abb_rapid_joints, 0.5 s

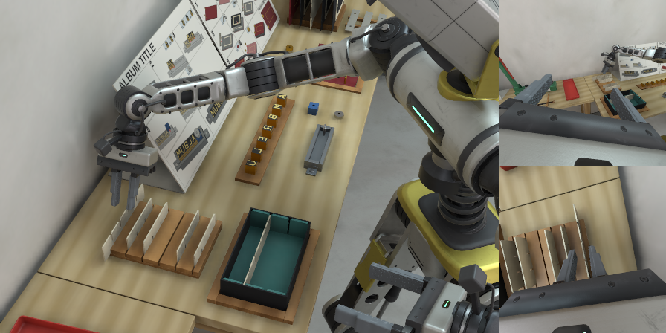R joints 56 33 -43 60 -110 78 -44, 604 -252 82, 24 35 -91, 82 -57 0, 24. L joints 6 29 47 132 -78 88 -40, 356 286 357, 67 -73 -14, -74 -62 -28, 110. Torso joints 451. Base. Camera 687 748 1051, -25 -71 -66, -95 31 4
T_ROB_R: MoveAbsJ [55.7,33.1,-42.9,60.1,-110.4,77.8,-43.6], vmax, fine, tool0;
T_ROB_R: g_MoveTo 23.6;
T_ROB_L: MoveAbsJ [5.9,29.1,47.4,132.4,-78.4,87.8,-40.1], vmax, fine, tool0;
T_ROB_L: g_MoveTo 110.0;
Set_torso [451.0];
Set_base [0.0,0.0,0.0];

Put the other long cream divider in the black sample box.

T_ROB_R: MoveAbsJ [55.2,32.1,-43.4,58.7,-110.8,76.4,-44.0], vmax, fine, tool0;
Set_base [-0.1,0.0,0.0];
